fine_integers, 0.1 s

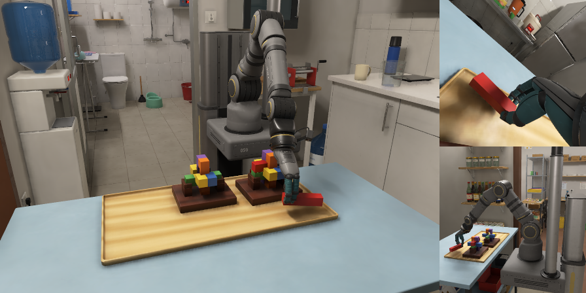R 558 -80 874, 0 0 -100, 95 -31 0, 19, tips 13 22 104, 18 53 105, 3 53 106. Base. Camera 1185 -461 1274, -89 29 -35, 31 95 0
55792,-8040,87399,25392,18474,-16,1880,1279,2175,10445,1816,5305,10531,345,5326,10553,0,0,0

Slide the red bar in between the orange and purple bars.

53513,-13088,90626,24933,19080,-15,415,1372,3528,10072,1758,4419,10245,386,4757,10351,-16,4,1
